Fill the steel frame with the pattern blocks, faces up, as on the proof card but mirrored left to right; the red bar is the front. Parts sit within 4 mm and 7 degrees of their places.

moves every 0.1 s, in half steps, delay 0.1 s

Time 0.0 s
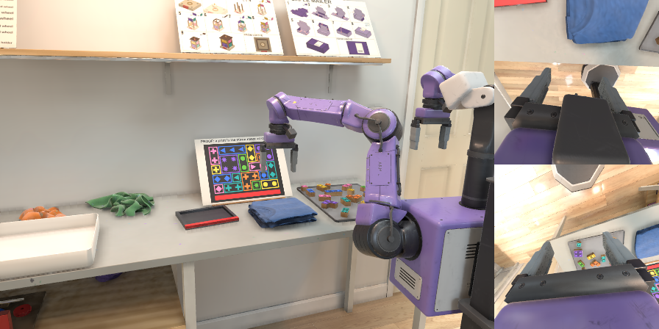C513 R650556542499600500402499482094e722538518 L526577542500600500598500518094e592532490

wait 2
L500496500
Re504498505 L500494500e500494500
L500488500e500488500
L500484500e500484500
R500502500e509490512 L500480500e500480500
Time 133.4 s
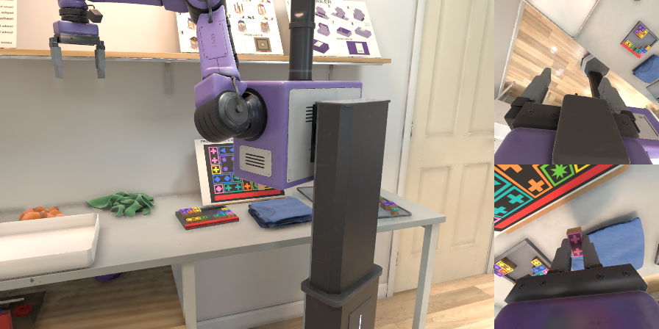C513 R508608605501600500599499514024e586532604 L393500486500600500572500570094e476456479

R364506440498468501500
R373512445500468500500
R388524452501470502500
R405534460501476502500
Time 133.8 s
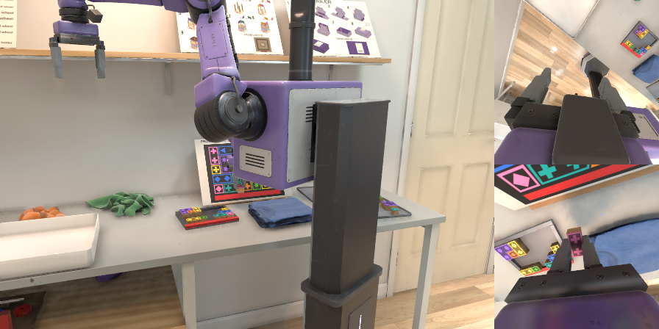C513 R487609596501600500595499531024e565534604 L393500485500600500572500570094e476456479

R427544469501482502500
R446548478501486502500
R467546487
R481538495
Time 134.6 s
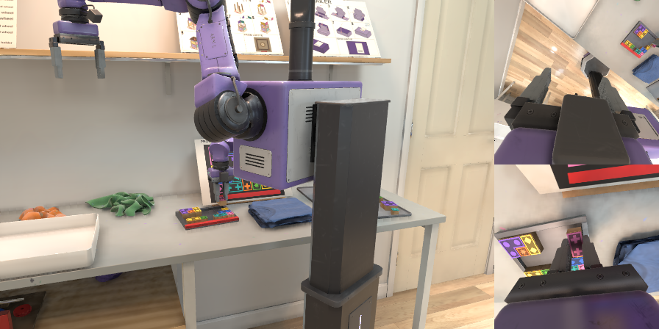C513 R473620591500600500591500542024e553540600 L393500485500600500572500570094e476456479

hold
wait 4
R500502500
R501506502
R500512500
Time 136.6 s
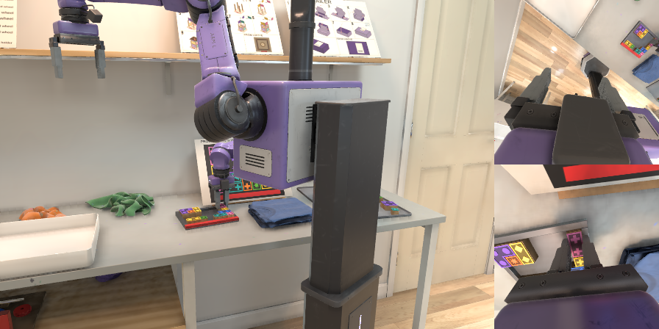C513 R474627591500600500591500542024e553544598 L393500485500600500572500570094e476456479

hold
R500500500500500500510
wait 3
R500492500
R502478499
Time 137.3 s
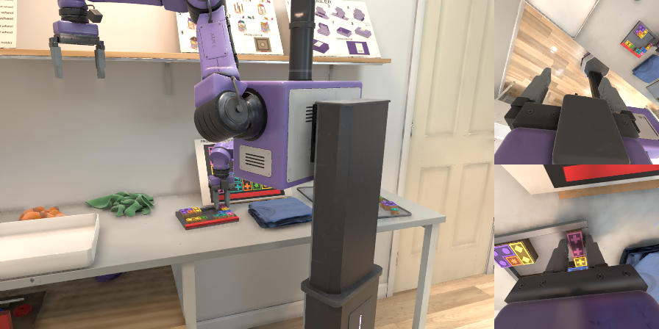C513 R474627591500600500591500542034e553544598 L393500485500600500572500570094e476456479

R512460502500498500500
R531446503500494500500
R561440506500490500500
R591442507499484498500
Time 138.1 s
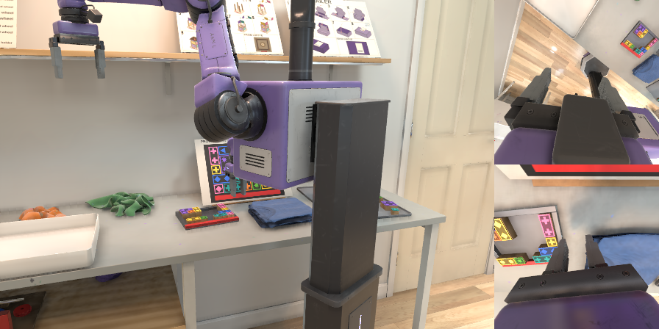C513 R496613593500600501585500553034e576533605 L393500485500600500572500570094e476456479

R649494507499476498500
R650498505499476498500
R650500505499476498500
R650500503499476498500
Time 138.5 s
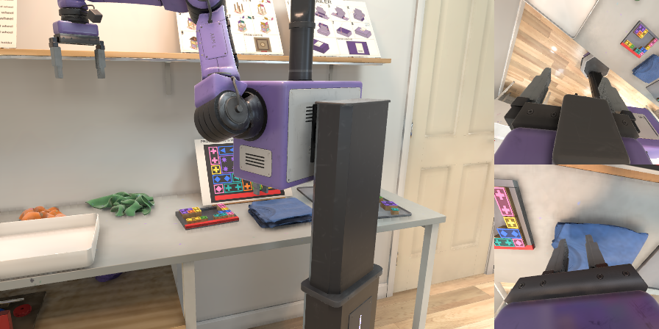C513 R519613593500600500577500564034e598529602 L393500485500600500572500570094e476456479

R650500503500476500500
R649500501500476500500
R651500500499476498500
R648500499499476498500
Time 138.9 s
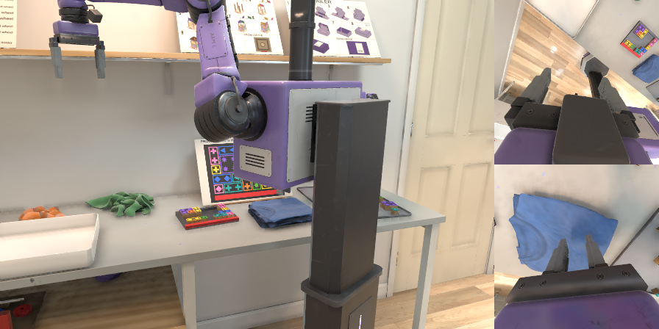C513 R542612594499600500568500573034e620525590 L393500485500600500572500570094e476456479

R649500497499476498500e615460388 Le498500501
R649502497499478498500
R649500497499478498500
R649500497499476498500
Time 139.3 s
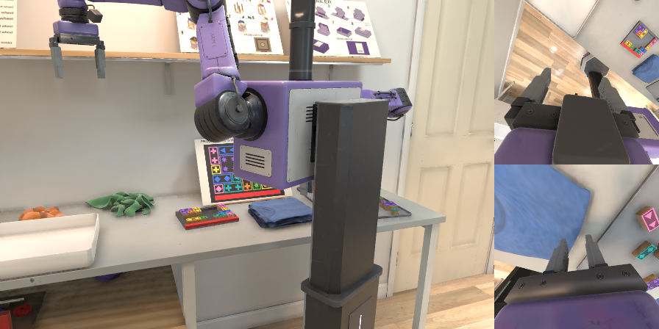C513 R562613593500600500560500580034e633521577 L393500485500600500572500570094e476456479

R649500495500476500500
R648500493500476500500
R647500491502478499500e530438380
R647498491501476497500e516438395
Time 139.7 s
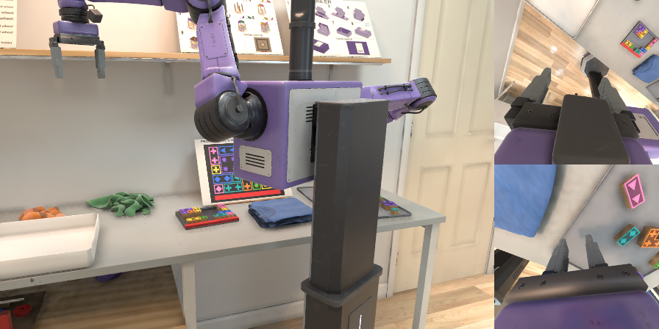C513 R588613592499600500548501588034e645510552 L393500485500600500572500570094e476456479

R649498490501476497500e504440408
R649498490499476498500
R648500489500478500500
R647500487500478500500e491454444
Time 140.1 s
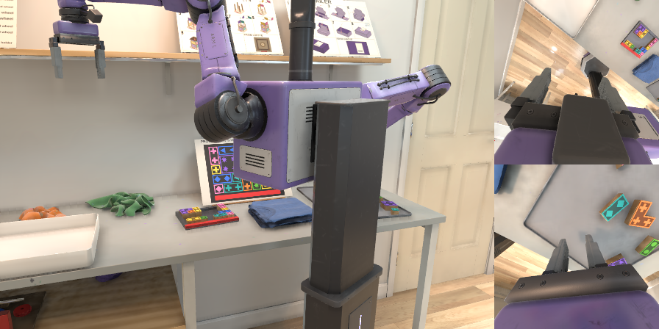C513 R611613590500600500536500593034e645501538 L393500485500600500572500570094e476456479

R645502486500476500500e483446474
R638506484500476500500e482448498
R626514487499478498500e483458517
R608522490501480497500e493482516
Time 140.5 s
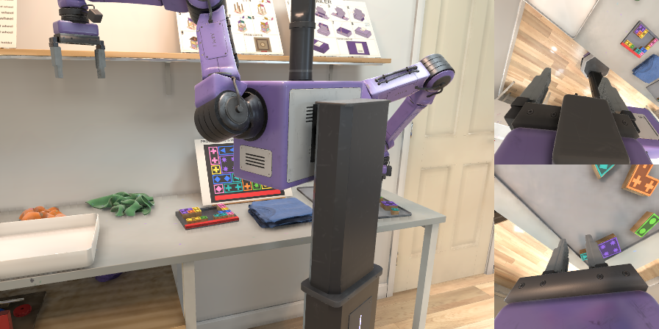C513 R632614587499600500525500597034e643494535 L393500485500600500572500570094e476456479

R589528491501484497500e501504513
R566532493500488500500e507518508
R546534492500492500500
R528530495
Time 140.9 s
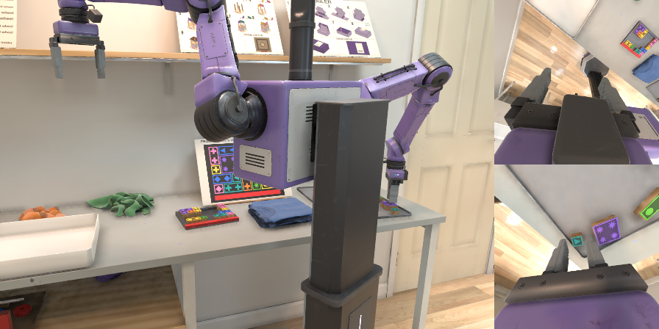C513 R645618585500600500517500598034e643495537 L393500485500600500572500570094e476456479

R514524499
R504516500
hold
hold
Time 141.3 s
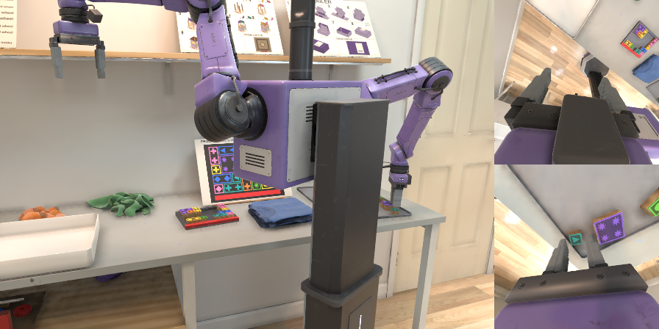C513 R646622585500600500516500599034e644497538 L393500486500600500572500570094e476456479

hold
R500500500
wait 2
R501514497
R503526497
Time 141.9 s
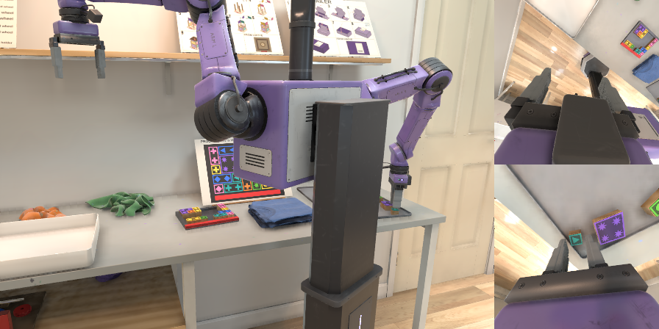C513 R646622585500600500516500599034e644497538 L393500485500600500572500570094e476456479

R503530497
R501526497
hold
hold
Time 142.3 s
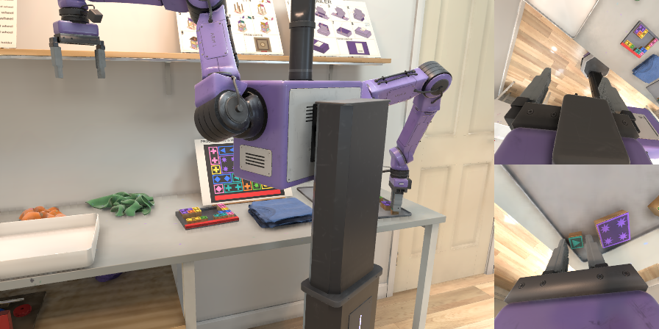C513 R647626585500600500516500599034e645500540 L393500486500600500572500570094e476456479

hold
hold
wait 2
R500500500500498500493
hold
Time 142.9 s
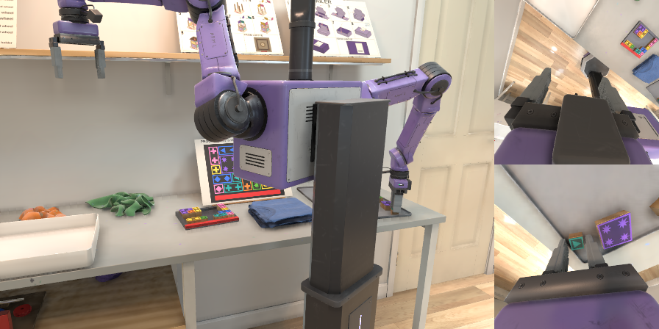C513 R647626585500600500516500599034e645500540 L393500485500600500572500570094e476456479

R500500500500500500493
hold
hold
R500500500500500500493
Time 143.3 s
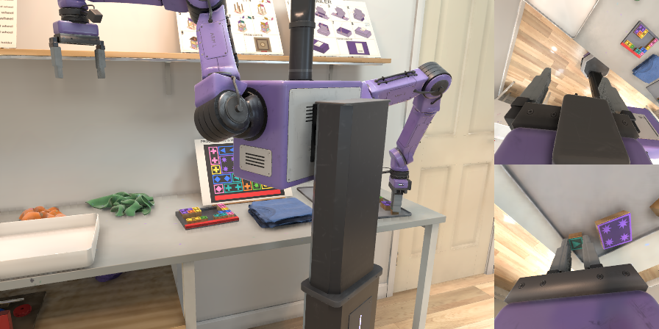C513 R647626585500600500516500599025e645501540 L393500485500600500572500570094e476456479

R500490500
R500474500500500500504
R492454501
R480434504500504500500e484452481
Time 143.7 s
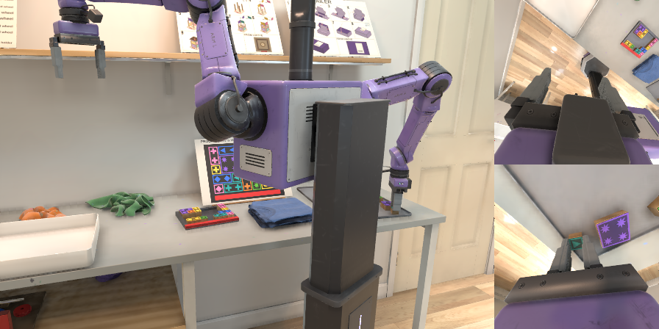C513 R647624585500600500516500599024e644499538 L393500486500600500572500570094e476456479

R455424511500508500500e474434500
R424424519500512500500e469430514
R394436525500516500500e471442524
R372452529498520501500e477460533
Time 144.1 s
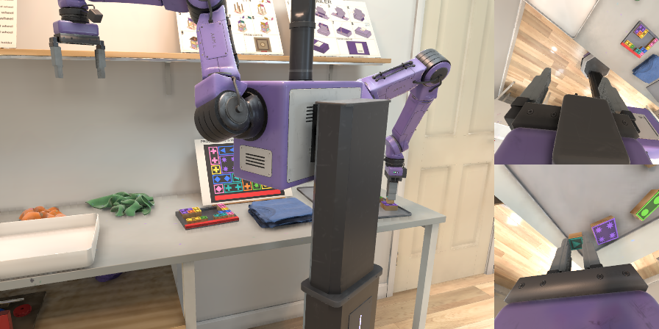C513 R637612587500600500521500598024e640489539 L393500485500600500572500570094e476456479

R359468530500522500500e483482543
R352482529501522502500e490500551
R350492523501522502500e497516557
R350498519501522502500e504534559
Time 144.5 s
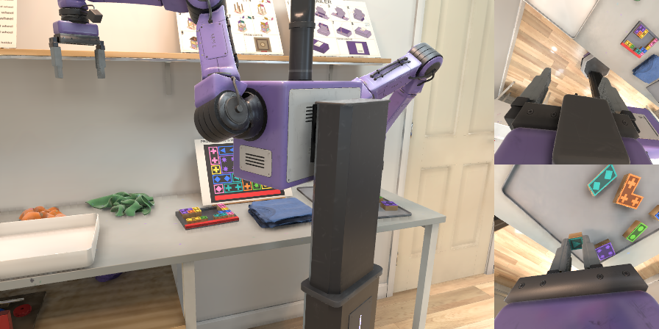C513 R615608592500600500533500595024e638487546 L393500485500600500572500570094e476456479

R351500516500522500500
R351500514500522500500
R354498511500522500500
R352498507501522502500
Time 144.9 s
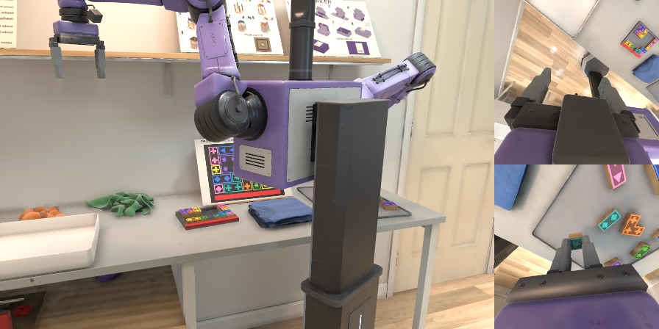C513 R592608595501600499543500590024e639495557 L393500485500600500572500570094e476456479

R353498504501522502500
R354500500501522502500
R352500496501524502500
R353500494500524500500
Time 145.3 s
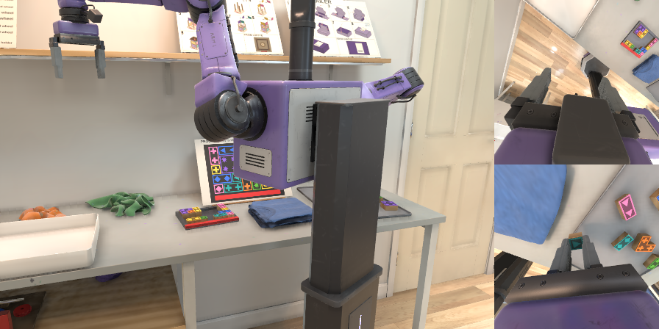C513 R570608596500600500554500584024e635507571 L393500485500600500572500570094e476456479

R354500489500522500500
R354498485502522499500
R354498480503522501500
R356498478503522501500
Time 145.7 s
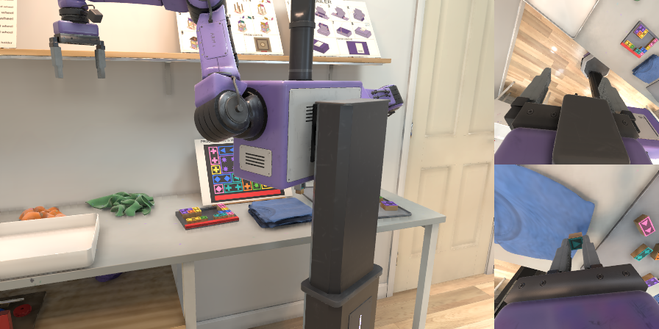C513 R547608594500600500564500577024e624522587 L393500486500600500572500570094e476456479

R356498473501522502500e389594568
R355500471501522502500
R357500466500522500500
R356500462500522500500
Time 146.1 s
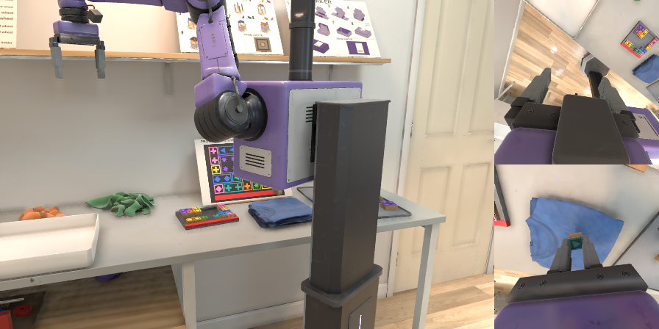C513 R525608590500600500573500569024e607536597 L393500485500600500572500570094e476456479

R356498458500522500500
R357498454501522502500
R358498451501522502500e355550504
R359498448501522502500e357546492
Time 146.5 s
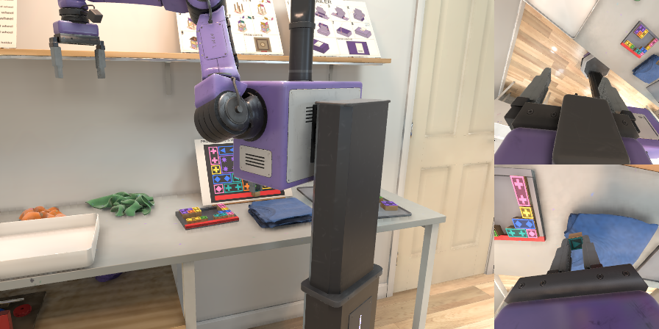C513 R502608584501600500580500559024e584545601 L393500486500600500572500570094e476456479

R363502447501522502500
R369508447501522502500
R381518448501520502500
R397530453501518502500
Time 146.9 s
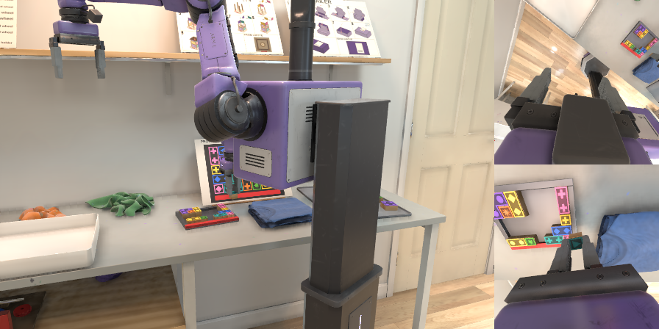C513 R482609576501600500587499549024e562551598 L393500485500600500572500570094e476456479

R418538462501514502500
R439544470501512502500
R460544479
R476540488
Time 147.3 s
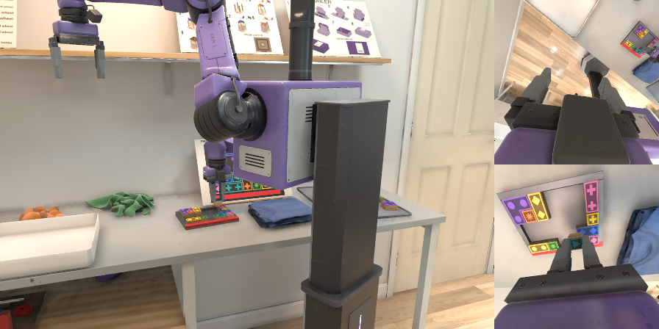C513 R470615571500600500590499543024e551554593 L393500485500600500572500570094e476456479

R489532494
R495520498
R498512501
R500506500500502500500
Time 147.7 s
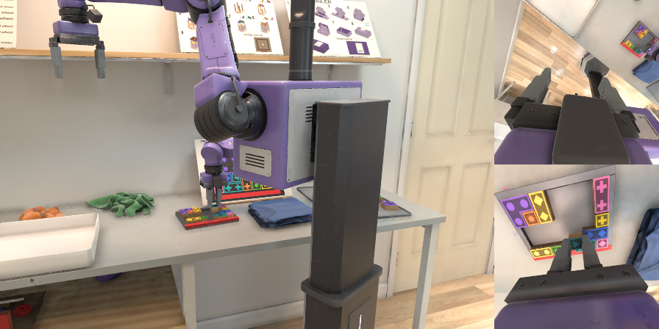C513 R468619570500600500590500543024e549556591 L393500485500600500572500570094e476456479

hold
hold
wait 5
R502504499
R502510499
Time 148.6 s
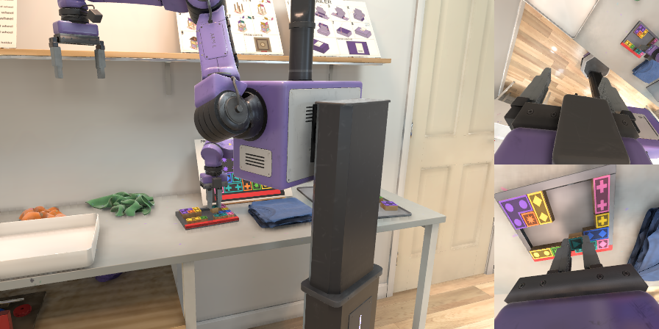C513 R468619570500600500591500542024e549556591 L393500485500600500572500570094e476456479

R502516499
R502518499
R504516499
R504516500
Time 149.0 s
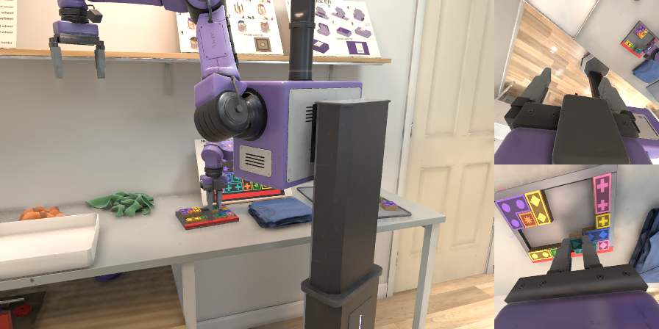C513 R469622570500600500591500542024e550557591 L393500485500600500572500570094e476456479

R503518501
R503516501
R500512500
hold
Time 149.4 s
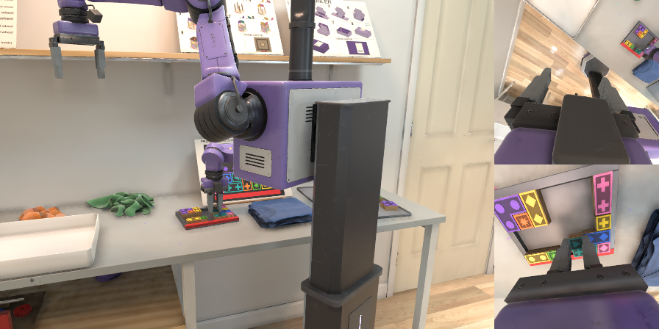C513 R469624570500600500591500542024e550558590 L393500485500600500572500570094e476456479

R499504498
hold
hold
hold
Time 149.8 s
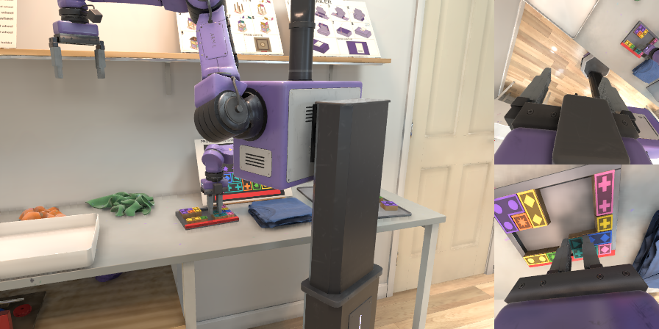C513 R469625570500600500591500542024e550559590 L393500485500600500572500570094e476456479

R500500500500500500510
hold
hold
hold
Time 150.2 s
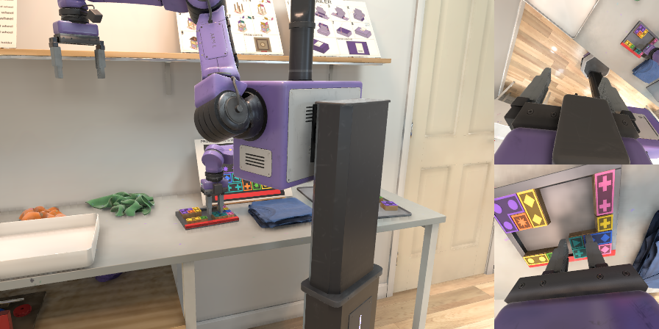C513 R469625570500600500591500542034e550559590 L393500485500600500572500570094e476456479

R500498500
R500488500
R503476503500498500500
R517460510500494500500
R537452522498488501500e540480529
R565448539500480500500e567472540
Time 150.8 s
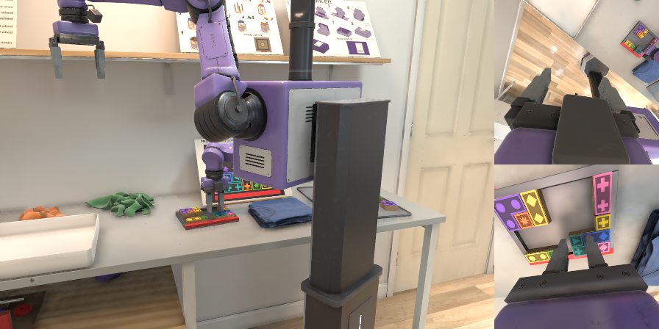C513 R470621571500600500590500543034e552556592 L393500485500600500572500570094e476456479

R590452554500472500500e593468545
R610462566500466500500
R621472571499464498500
R626484573499462498500
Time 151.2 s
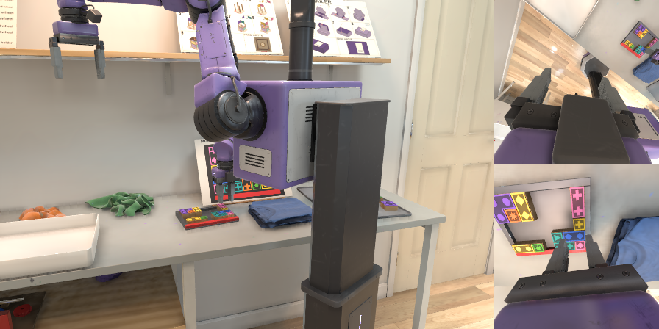C513 R483614579499600500583500556034e568551599 L393500485500600500572500570094e476456479

R628492574499462498500
R629496576499462498500
R629498576499464498500
R628500574499464498500e627452488
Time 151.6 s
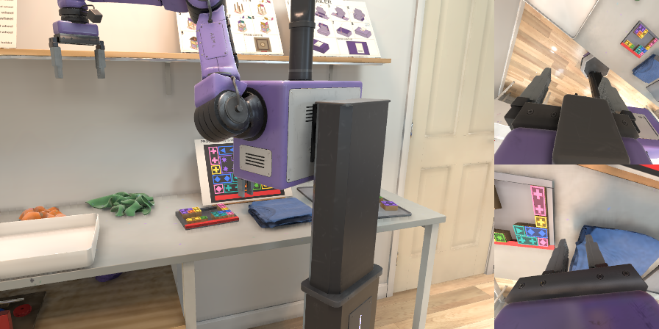C513 R503613590499600500570500571034e588544601 L393500485500600500572500570094e476456479

R628500574499464498500
R628500574500464500500
R628500574500464500500
R628500574500464500500
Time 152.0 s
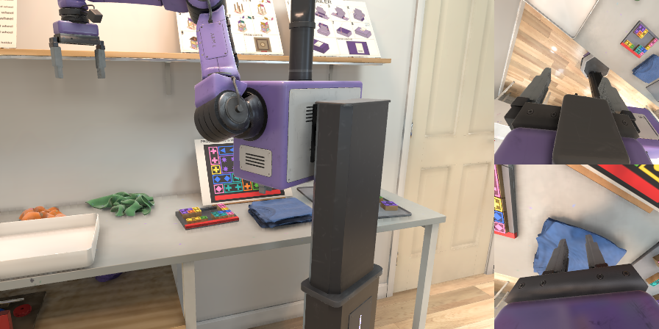C513 R523613601500600500555500584034e607535597 L393500485500600500572500570094e476456479

R626500575500464500500
R627498576502464499500
R627498576502464499500
R626500575499462498500
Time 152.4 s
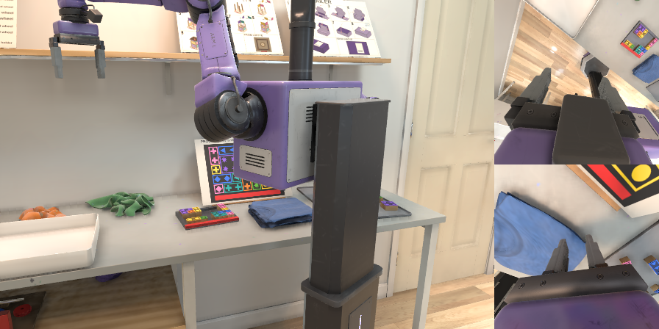C513 R543613612499600500538500593034e620526590 L393500485500600500572500570094e476456479

R626500575499462498500
R626500575499462498500
R627500576500464500500
R629498576500464500500e528462467
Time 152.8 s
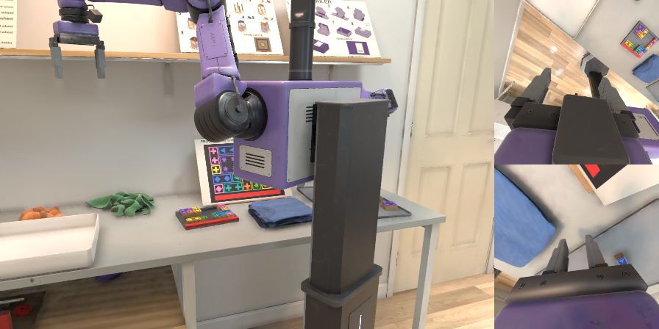C513 R563613624500600500518500598034e627519584 L393500485500600500572500570094e476456479

R628500574500464500500
R623502572502464499500
R613508567502464499500
R599518560502468499500
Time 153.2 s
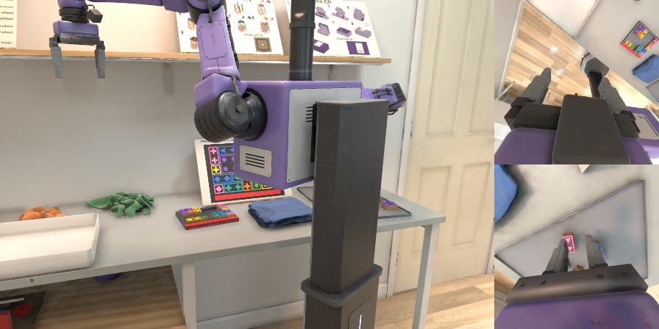C513 R582613635500600500499500600034e630515580 L393500485500600500572500570094e476456479

R585526550500472500500
R565532539500478500500
R548536528500484500500
R531532518
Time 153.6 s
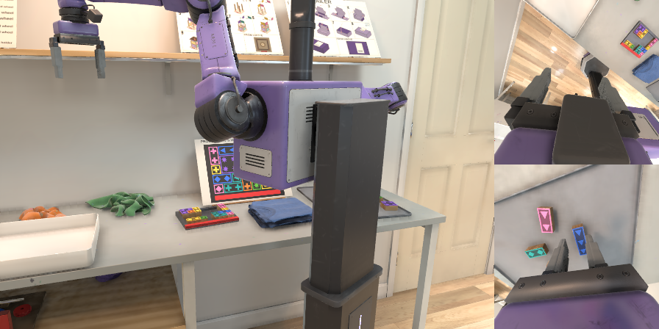C513 R596617643500600499484500599034e630517581 L393500485500600500572500570094e476456479

R518528508502494499500
R509518505
R504512500
hold
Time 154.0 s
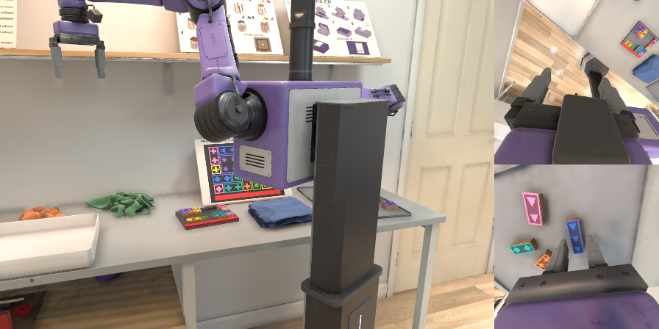C513 R599621644500600500481500598034e629518582 L393500485500600500572500570094e476456479

hold
hold
hold
R499518498
R500532496
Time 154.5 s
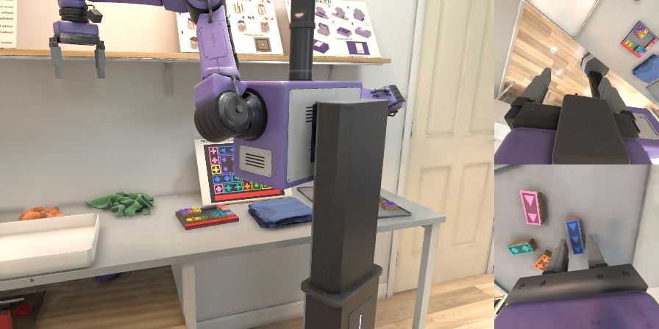C513 R599622644500600500480500598034e629518582 L393500485500600500572500570094e476456479

R500538496
R501530497
R500518500
hold
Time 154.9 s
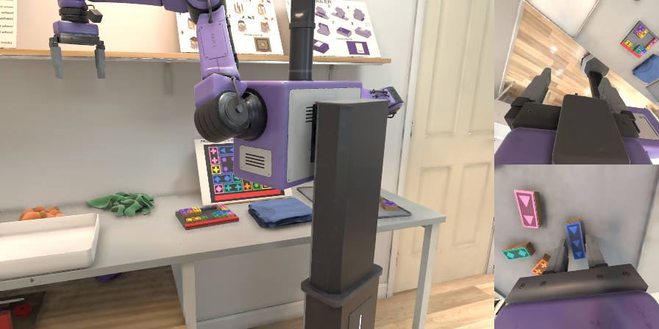C513 R599627644500600500480500598034e627520584 L393500486500600500572500570094e476456479

hold
hold
R500500500500500500493
hold
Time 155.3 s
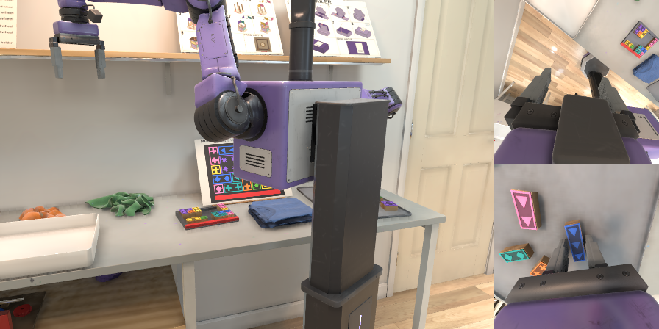C513 R599628644500600500480500598033e627521584 L393500485500600500572500570094e476456479

R500500500500500500493
hold
R500496500500500500493
R500482500
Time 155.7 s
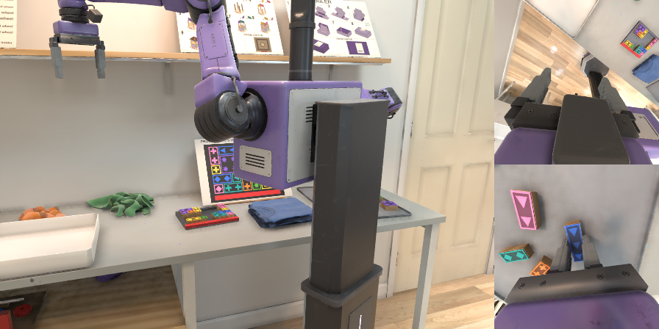C513 R599628644500600500480500598024e627521584 L393500485500600500572500570094e476456479

R497464499
R487440494
R471424488500498500500
R445418475500496500500
